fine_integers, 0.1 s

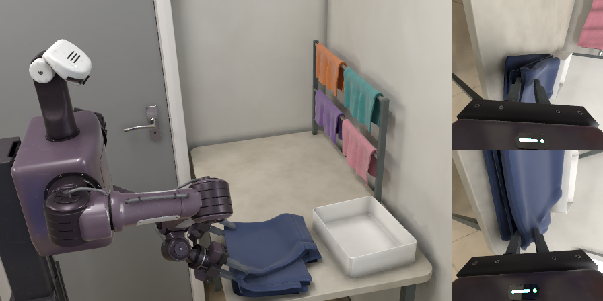R 449 -35 62, 82 -1 -58, 58 -1 82, 26. L 453 174 62, 82 -2 -58, 58 -1 82, 26. Base. Camera 279 -1178 1081, 12 87 -47, 98 -17 -7
44941,-3537,6227,16586,16310,8439,2610,45297,17392,6221,16610,16219,8397,2644,0,0,0

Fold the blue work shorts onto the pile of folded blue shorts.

44835,-3524,6252,16585,16314,8431,3010,45200,17391,6244,16651,16246,8383,3044,-1,2,-2
